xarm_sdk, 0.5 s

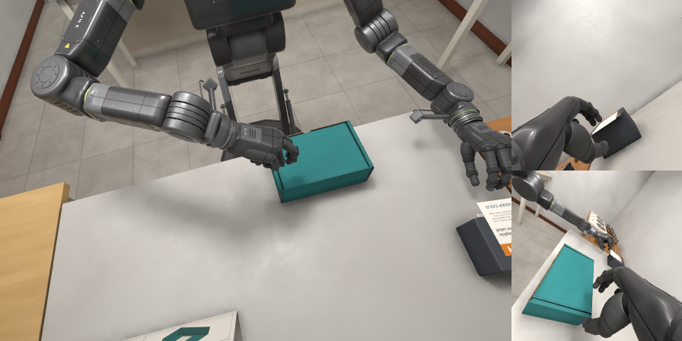R 460 -21 960, 4 16 -99, 21 96 17, 55, tips 15 12 125, 24 82 125, 7 82 125, -10 41 67, -21 39 60. L 599 430 880, 82 -8 -57, -57 5 -82, 35, tips 15 -22 125, 23 -72 126, 6 -72 126, -10 -40 66, -22 -39 59. Base. Camera 763 -57 1467, -49 -1 -87, 19 97 -12
right.set_servo_cartesian([460.2, -20.9, 960.4, 170.2, 0.1, 167.5])
right.set_gripper_position(484)
right.move_thumb(15.2, 11.9, 124.6)
right.move_index(23.8, 81.6, 125.2)
right.move_middle(6.6, 81.5, 125.1)
right.move_ring(-10.2, 40.7, 66.5)
right.move_little(-21.4, 38.9, 59.7)
left.set_servo_cartesian([599.4, 430.3, 880.5, -125.0, -0.3, -95.2])
left.set_gripper_position(312)
left.move_thumb(14.8, -21.9, 124.6)
left.move_index(23.5, -72.0, 125.9)
left.move_middle(6.3, -72.3, 125.7)
left.move_ring(-9.8, -39.7, 65.7)
left.move_little(-21.6, -38.9, 59.2)
base.move(0.0, 0.0, 0.0)

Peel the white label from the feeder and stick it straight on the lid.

right.set_servo_cartesian([459.1, -21.5, 961.1, 170.2, 0.2, 167.4])
right.move_thumb(14.9, 12.0, 124.8)
right.move_index(23.8, 81.8, 125.2)
right.move_ring(-10.2, 40.8, 67.2)
right.move_little(-21.0, 39.1, 59.3)
left.set_servo_cartesian([616.8, 428.9, 878.7, -125.0, -0.3, -95.2])
left.set_gripper_position(222)
left.move_thumb(14.8, -27.9, 124.6)
left.move_index(23.5, -65.0, 125.9)
left.move_middle(6.3, -66.3, 125.7)
left.move_ring(-9.9, -40.0, 65.5)
left.move_little(-21.3, -39.1, 59.0)
